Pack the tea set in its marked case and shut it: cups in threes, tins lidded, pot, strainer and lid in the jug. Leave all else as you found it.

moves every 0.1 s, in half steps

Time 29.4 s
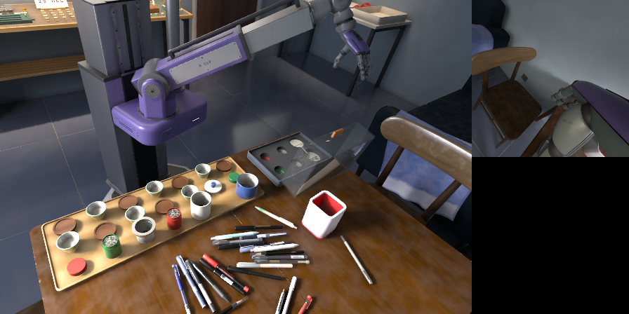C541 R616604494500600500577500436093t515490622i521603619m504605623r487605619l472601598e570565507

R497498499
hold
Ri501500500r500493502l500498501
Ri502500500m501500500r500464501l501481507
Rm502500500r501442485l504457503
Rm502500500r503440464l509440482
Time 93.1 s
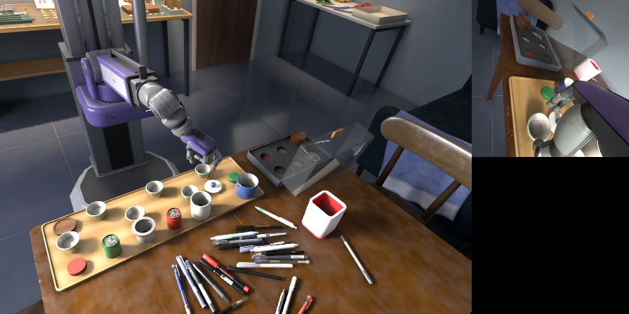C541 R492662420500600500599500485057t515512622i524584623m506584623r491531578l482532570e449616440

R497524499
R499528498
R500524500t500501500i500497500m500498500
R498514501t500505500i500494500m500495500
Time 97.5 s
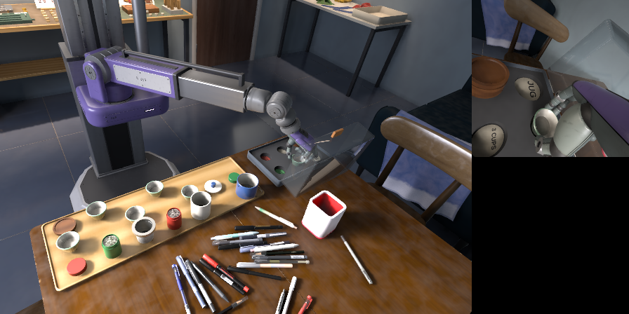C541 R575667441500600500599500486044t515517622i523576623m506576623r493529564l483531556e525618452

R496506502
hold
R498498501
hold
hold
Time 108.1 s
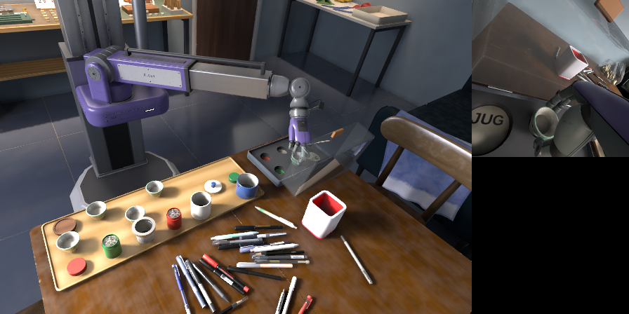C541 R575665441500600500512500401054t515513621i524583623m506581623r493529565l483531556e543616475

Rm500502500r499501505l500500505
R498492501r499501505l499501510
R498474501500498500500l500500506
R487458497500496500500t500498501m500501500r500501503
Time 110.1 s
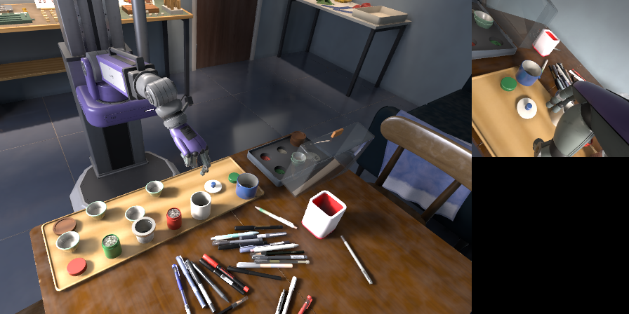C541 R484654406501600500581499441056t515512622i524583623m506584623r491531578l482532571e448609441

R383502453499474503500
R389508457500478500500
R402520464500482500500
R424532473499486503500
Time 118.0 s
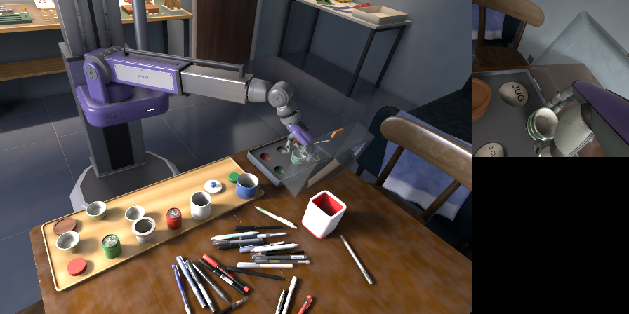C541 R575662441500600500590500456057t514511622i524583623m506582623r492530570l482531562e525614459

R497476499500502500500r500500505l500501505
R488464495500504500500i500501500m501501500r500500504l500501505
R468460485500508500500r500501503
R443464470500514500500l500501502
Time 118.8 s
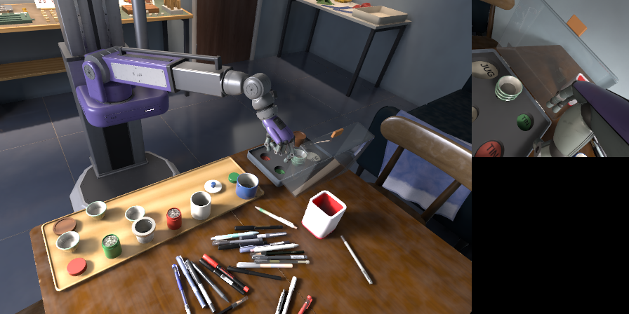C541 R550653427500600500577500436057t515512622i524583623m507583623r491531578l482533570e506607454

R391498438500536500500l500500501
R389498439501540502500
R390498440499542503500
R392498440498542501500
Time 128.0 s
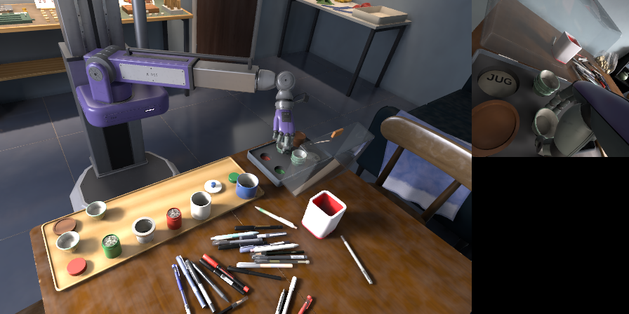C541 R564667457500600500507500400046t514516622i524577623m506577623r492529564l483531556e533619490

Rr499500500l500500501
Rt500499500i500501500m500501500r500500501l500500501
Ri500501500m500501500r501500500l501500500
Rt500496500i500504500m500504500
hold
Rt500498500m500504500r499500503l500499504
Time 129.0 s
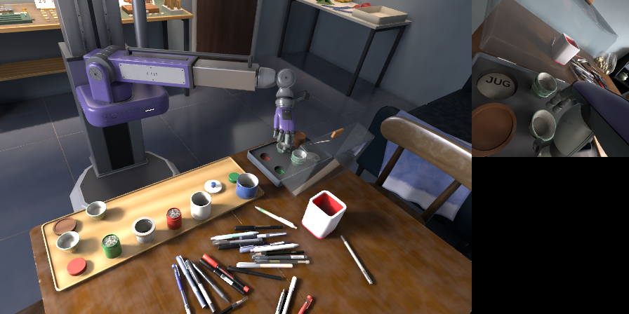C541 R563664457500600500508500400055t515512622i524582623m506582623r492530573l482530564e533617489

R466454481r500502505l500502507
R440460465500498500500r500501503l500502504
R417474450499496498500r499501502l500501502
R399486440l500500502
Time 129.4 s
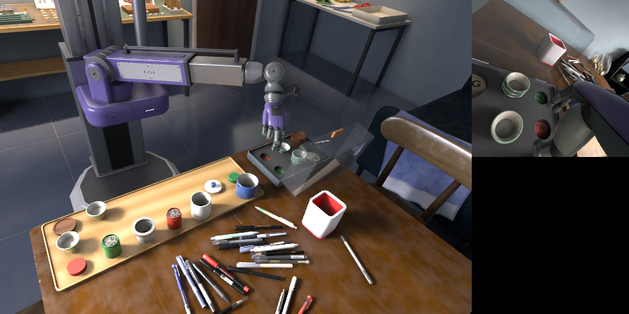C541 R549657448500600500509500400057t515511622i524583623m506583623r491531578l482532569e521611484

R396494438500496500500
R394496434
R392498435498496501500
R392498435498496501500
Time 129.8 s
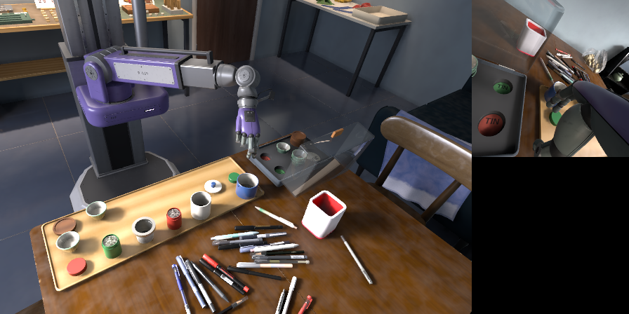C541 R527657435501600500513500401057t515511622i524583623m506583623r491531578l482532571e499611473

R393498437498496501500
R395500436501496502500
R393500437501496502500
R393498437500494500500
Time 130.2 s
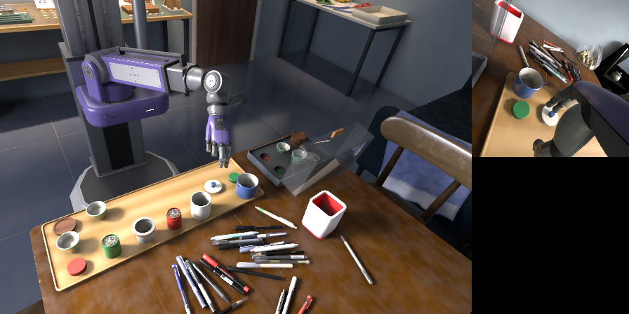C541 R504657421500600501516501401057t515511622i524583623m506583623r491531578l482532571e478611462

R393498437498494501500
R395498436498496501500
R396498433498496501500
R397498431498496501500
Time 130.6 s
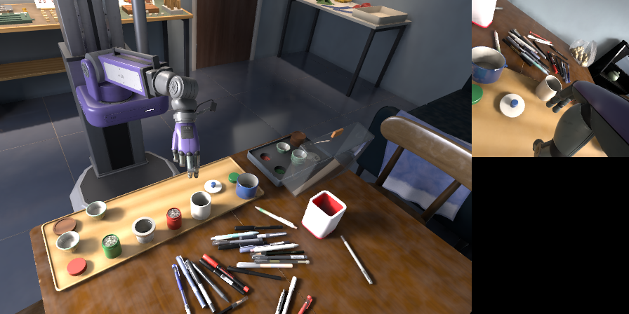C541 R482657407500600500520500402057t515511622i524583623m506583623r491531578l482532571e458612452

R401498426498496501500
R400498424500496500500
R397500428500496500500
R392500435498496501500
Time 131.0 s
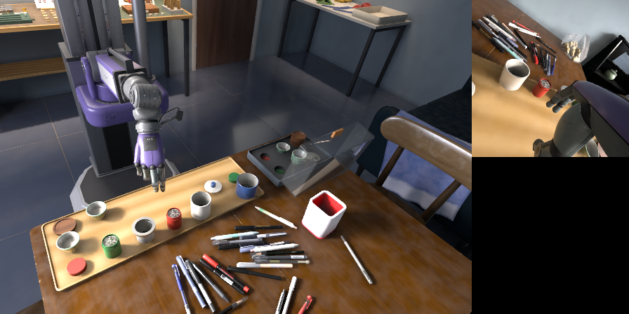C541 R460657391500600501524501403057t515511622i524583623m506583623r491531578l482532571e439612439

R389498443498496501500
R388498446498496501500
R389498448
R399502449498498501500
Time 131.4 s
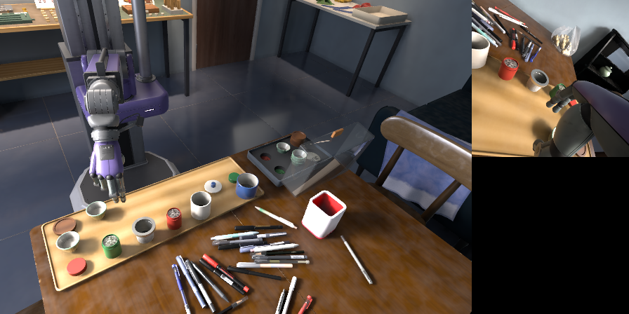C541 R436657379500600500526500403057t515511622i524583623m506583623r491531578l482532571e420612429

R412510452500498500500
R435518463501498502500
R462522477
R481520489
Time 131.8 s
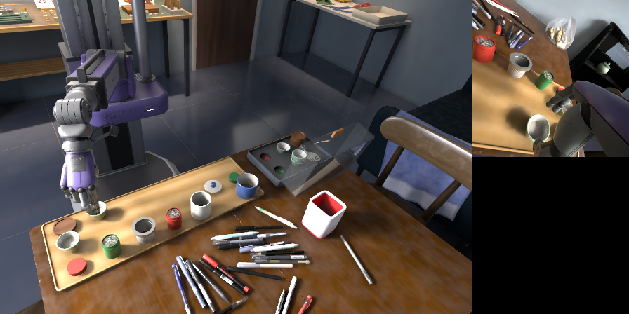C541 R424661372500600501528501404057t515511622i524583623m506583623r491531578l482532571e409614422

R495510498
hold
hold
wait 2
R501500502
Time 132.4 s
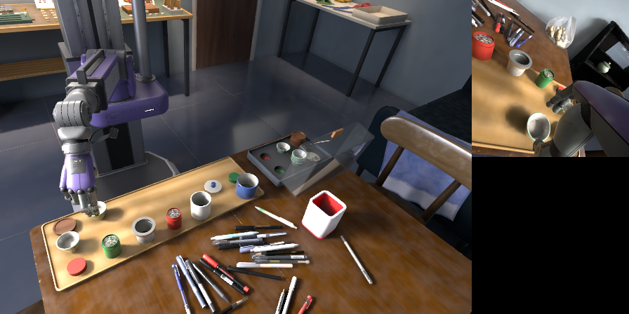C541 R424662372500600500527500404057t515511622i524583623m506583623r491531578l482532571e408616422

hold
hold
hold
R500512500
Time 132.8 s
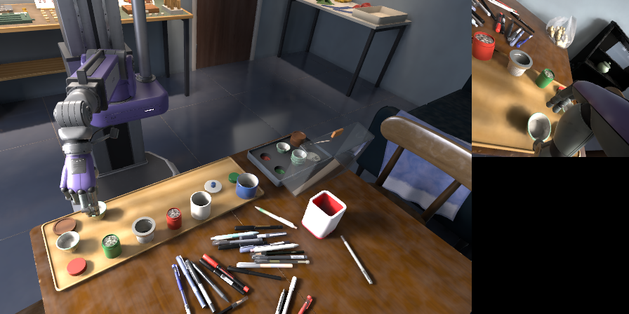C541 R424662372500600500527500404057t515511622i524583623m506583623r491531578l482532571e408616422

R500524500
R498528501
R498524501t500501500i500498500m500498500
R499514498t500504500i500494500m500495500
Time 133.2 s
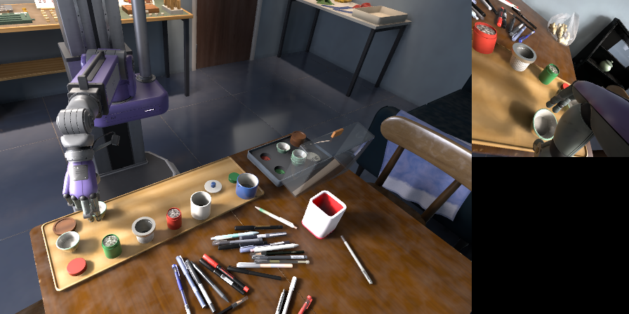C541 R424667372500600500527500404057t515511622i524583623m506583623r491531578l482532571e408620422

Rt500508500m500495500
Rt500510500i500495500m500495500
Ri500495500m500495500
Rt500496500i500499500m500499500
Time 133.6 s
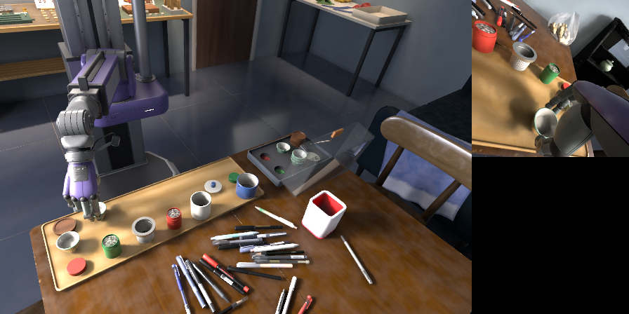C541 R424668372500600500527500404046t515517622i524578623m506578623r491531578l482532571e408621422

Rt501502499i499497500m500497499r500500499l501500499
Rt501509498i499495500m500495499r500499496l501500497
R499496503t502515497i499493499m500494498l502499496
R501482502r500499496l502499496
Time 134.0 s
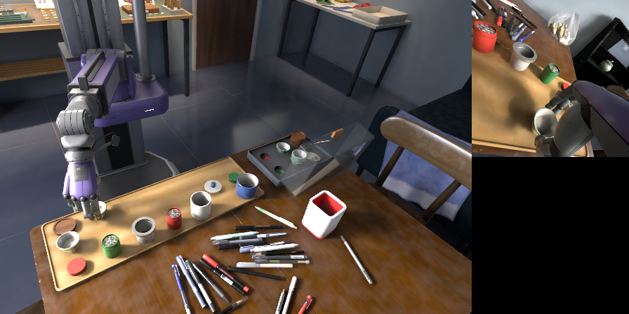C541 R424667372500600500527500404044t515517622i523577623m506576623r491531575l482531567e408620422

R504466504t501515497i500491499m500492498r500499496l502500496
R523452515500498500500r500499496l502500496
R545446529r500499496l501499496
R570456543500498500500r500499496l501499496
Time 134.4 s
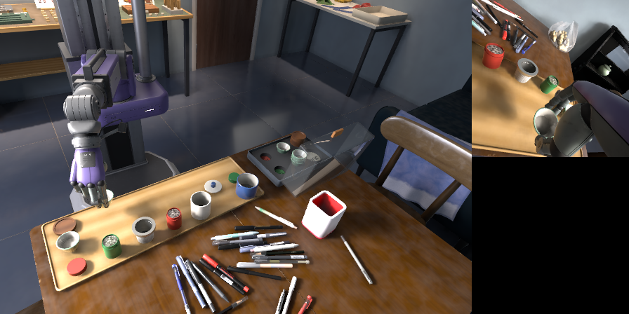C541 R431658376500600500528500404044t515517622i524576623m506576622r491529571l484530562e412613424

R592472555499496498500
R603486556499496498500r500499496l500500498
R609494553500496500500
R611498552502494499500r500500496l500501499
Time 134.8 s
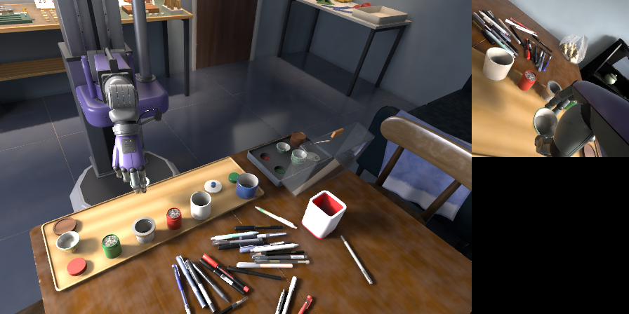C541 R454655388499600500531500405044t515517622i524576623m506576622r492528568l483530559e429611434

R609498558502494499500r500500496l500501499
R605498564
R601498568499494498500
R598500572r500500497l501500500
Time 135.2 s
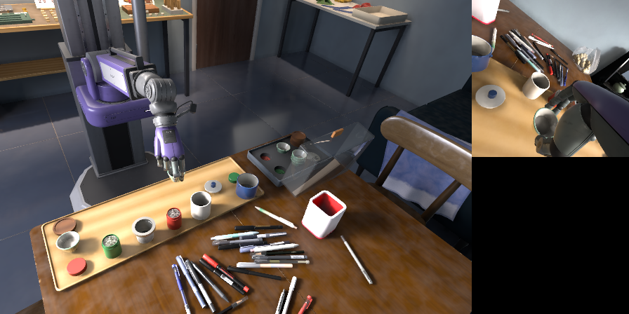C541 R477655402499600499535499406044t515517622i524576623m506576622r492528566l483531557e446610445

R595500576501494497500
R598498572502494499500
R599498565502494499500
R603498563502494499500
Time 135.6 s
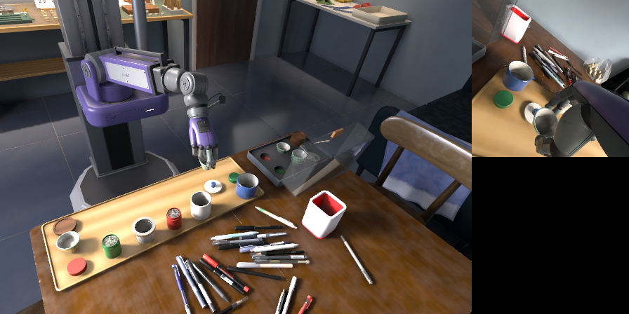C541 R498655417499600499538500408044t515517622i524576623m506576622r492528565l483531556e463610456

R600498562502494499500
R603498563501494497500
R603500563501494497500
R600500562502494499500
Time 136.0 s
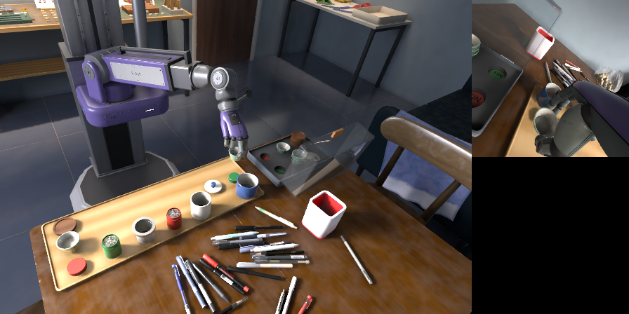C541 R521655431499600500542500409044t515517622i524576623m506576622r492528565l483531556e482610466

R602498561502494499500
R603496563501494497500
R603498565
R603498563500496500500
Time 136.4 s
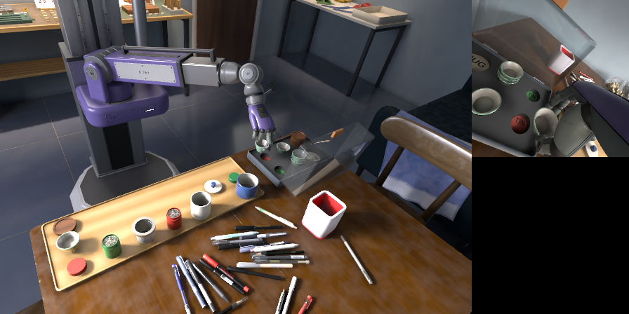C541 R544655445499600500545500411044t515517622i524576623m506576622r492528565l483531556e502609475

R599500560500496500500
R587504555501496497500
R574510546
R548518530
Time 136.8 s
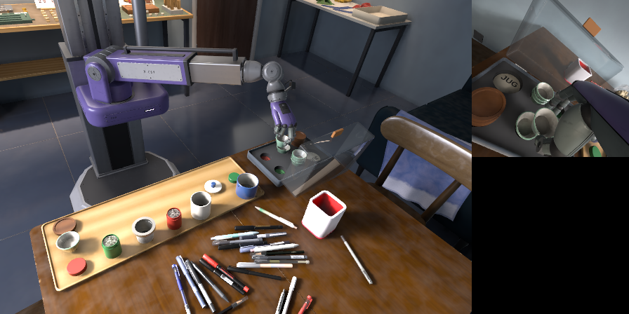C541 R562657456500600500547500412044t515517622i524576623m506576622r492528565l483531556e520610484

R524522517
R507516505500498500500
hold
hold
hold
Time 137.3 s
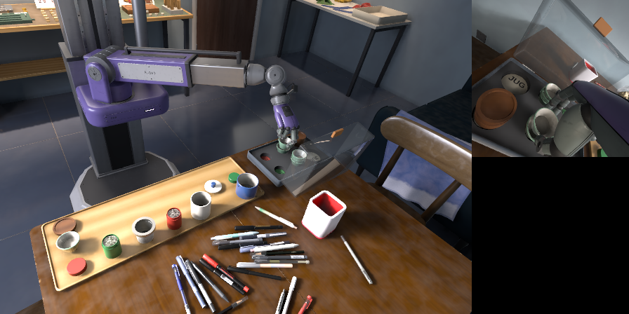C541 R564660457499600500547500412044t515517622i524576623m506576622r492528565l483531556e523613486

hold
hold
hold
R496496500
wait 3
R500500500
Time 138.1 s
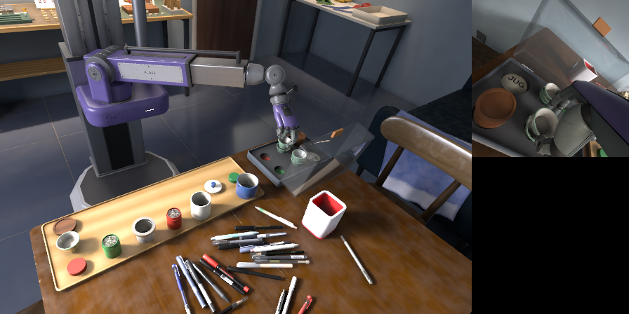C541 R563660457499600500547500412044t515517622i524576623m506576622r492528565l483531556e523613486

R500504500
R498508501
R498508501
R498506501
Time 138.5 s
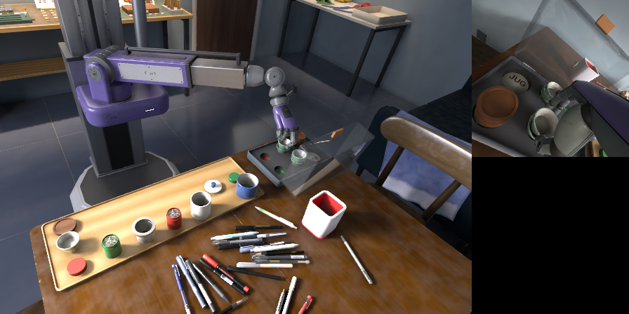C541 R564662457499600500547500412044t515517622i524576623m506576622r492528565l483531556e523615486

R498506501
R497508499
R497508499
R498508501
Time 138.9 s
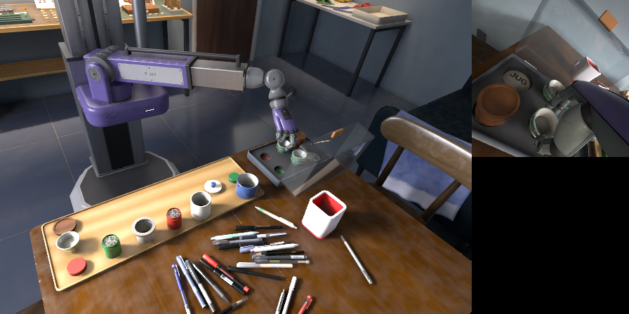C541 R564664457499600500547500412044t515517622i524576623m506576622r492528565l483531556e523616486

R498504501
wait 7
Rt501509499i499495500m500496500r500500499
Rt500501500i500499500m500499500r500500499l500500501
Rt500499500i500501500m500501500r499500500l499500500
Rr499500500l501500500
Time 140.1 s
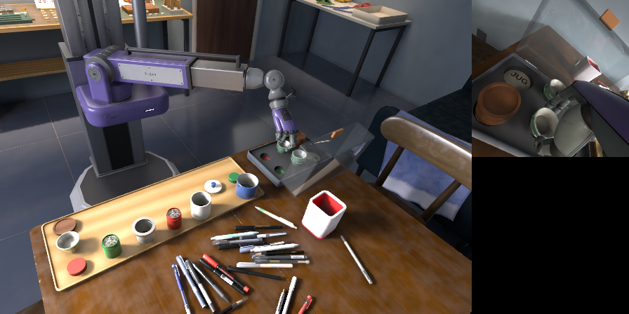C541 R564665457499600500547500412046t515516622i524578623m506577623r492528565l482531556e523617486

Rt500499500i500501500m500501500r500500499l501500500
Ri500501500m500501500r501500500l501500500
Rt500496500i500504500m500504500
Ri500503500
Rt500498500i500503500m500503500r499501504l500500506
Rm500502500r499501506l499500505
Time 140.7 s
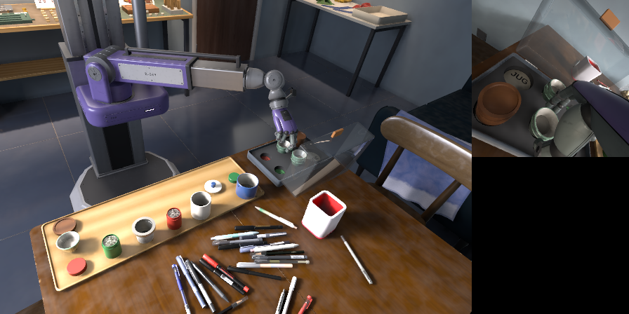C541 R564665457499600500547500412054t515512622i524581623m506581623r492529566l483531557e523617486

R497490499l499501509
R497472499i499501500r500501503l500500505
R489458492t500499500i499501500m500502500r500501503l500500506
R469452477r500501503l500500505
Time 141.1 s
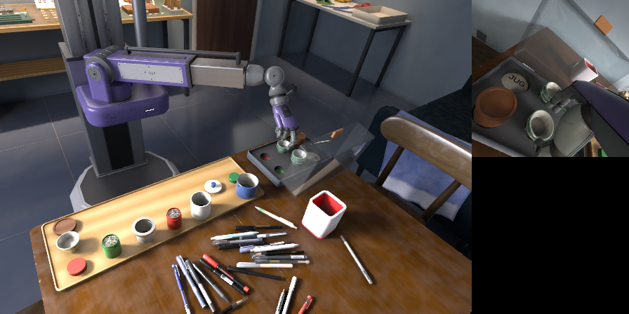C541 R563660457500600500547500412055t515512622i524583623m507582623r492530573l482531565e522613485

R445456460i500501500r500501503
R420472441r500501503
R405484429l500501502
R395494423
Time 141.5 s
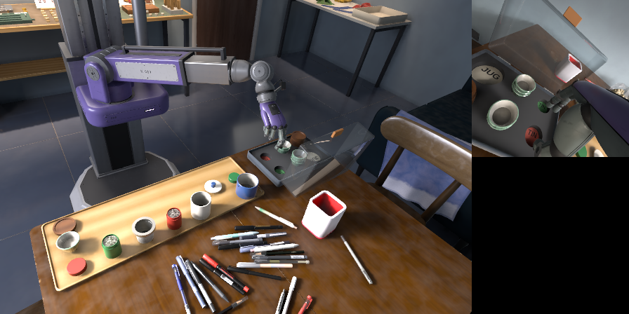C541 R547653445500600500547500412057t514512622i524583623m507584623r492531577l482531569e508608476

R395498423500502500500r500500501
R396498424l500501501
R398498423
R398498423
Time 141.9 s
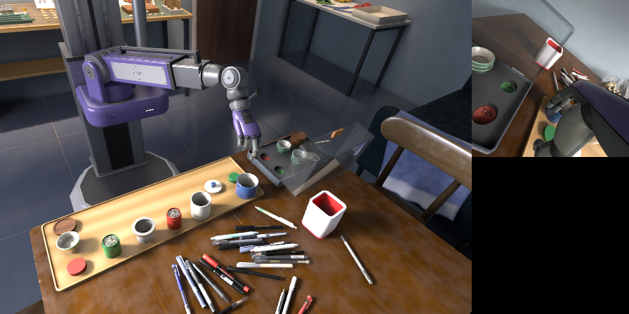C541 R525653428500600500547500412057t515512622i524583623m507584623r492531578l482532570e487608463

R398498423
R396498424
R396498424
R398498423
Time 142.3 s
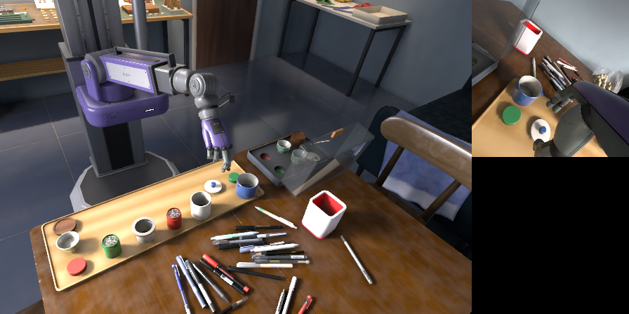C541 R503653412500600500547500412057t515512622i524583623m507584623r492531578l482532570e468609450

R398498423498502501500
R395500423
R395498423
R398498423
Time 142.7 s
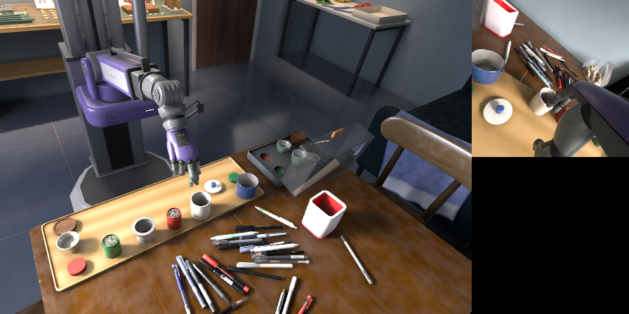C541 R481653395500600500546500411057t515512622i524583623m507584623r492531578l482532570e450609437

R398498423500502500500
R396498424
R397498426
R398500423
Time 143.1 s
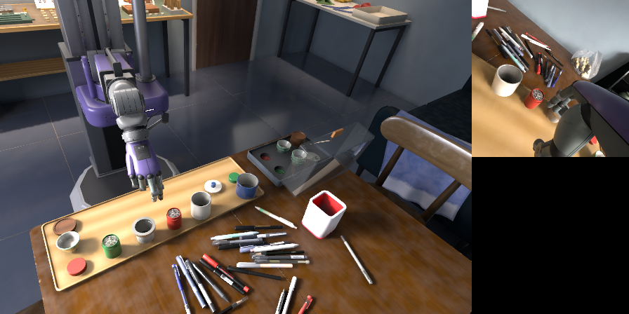C541 R459653379501600501546500411057t515512622i524583623m507584623r492531578l482532570e433609424

R397500422
R398498423498502501500
R397498426
R396502424
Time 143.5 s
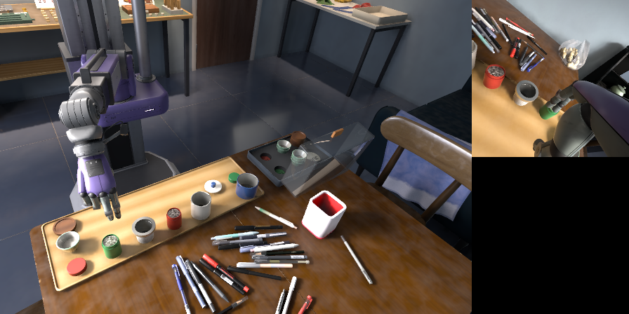C541 R437653362501600500545500411057t515512622i524583623m507584623r492531578l482532570e415608409

R402508428
R413520436
R434530452
R462536472
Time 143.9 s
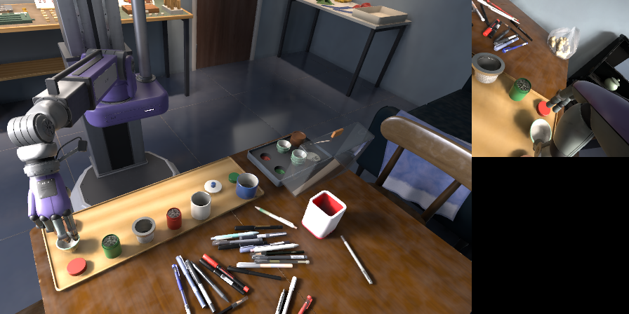C541 R420657349501600500545500411057t515512622i524583623m507584623r492531578l482532570e400612396

R483528488
R495514498
hold
hold
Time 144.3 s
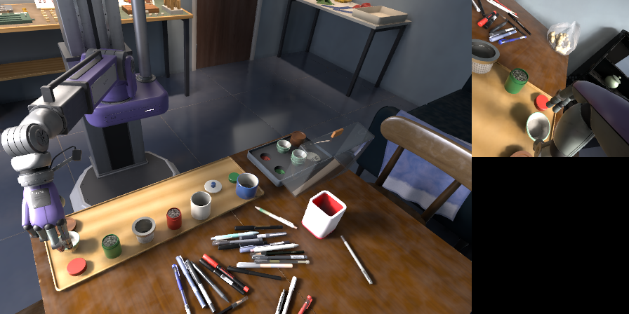C541 R416662346500600500545500411057t515512622i524583623m507584623r492531578l482532570e398615394

R501498502
hold
R501500502
R503500501
hold
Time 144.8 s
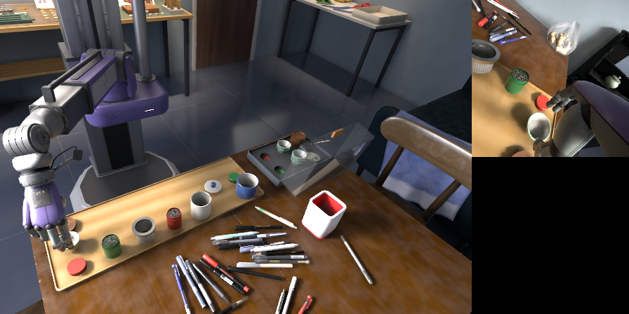C541 R417662346500600500545500411057t515512622i524583623m507584623r492531578l482532570e399615394

R501498502
R499498503
hold
R498502501
R498514501
